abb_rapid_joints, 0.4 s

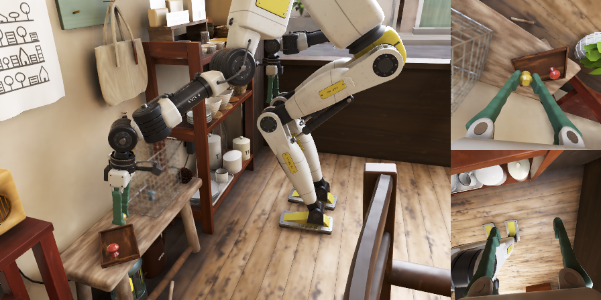R joints 2 10 -16 123 17 -86 2, 249 -259 465, 0 0 -100, 0 -100 0, 124. L joints 48 21 48 51 -18 -61 -13, 446 729 379, 15 12 -98, -34 94 6, 23. Torso joints 252. Camera -148 1371 951, 34 -84 -42, -93 -36 -4
T_ROB_R: MoveAbsJ [1.6,10.1,-15.7,123.3,16.8,-85.6,1.8], vmax, fine, tool0;
T_ROB_R: g_MoveTo 124.0;
T_ROB_L: MoveAbsJ [47.9,21.1,47.8,51.3,-18.5,-61.5,-13.5], vmax, fine, tool0;
T_ROB_L: g_MoveTo 23.1;
Set_torso [252.1];

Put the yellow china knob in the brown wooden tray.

T_ROB_L: MoveAbsJ [48.7,22.2,46.6,46.9,-17.4,-58.3,-14.2], vmax, fine, tool0;
T_ROB_L: g_MoveTo 12.0;
